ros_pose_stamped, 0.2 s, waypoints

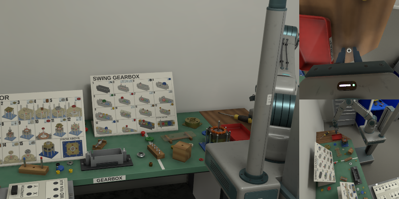R 544 -215 18, 1 0 -100, 18 -98 0, 24. Base. Camera -1018 715 846, 91 -21 -36, -22 -97 2
pose: {position: {x: 0.5442, y: -0.2146, z: 0.0180}, orientation: {x: -0.996, y: -0.091, z: -0.003, w: 0.002}}
gripper: {position: 0.0236}
base: {forward: 0.0000, left: 0.0000, turn_left: 0.000}

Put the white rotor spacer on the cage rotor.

pose: {position: {x: 0.5443, y: -0.2146, z: 0.0149}, orientation: {x: -0.996, y: -0.091, z: -0.003, w: 0.002}}
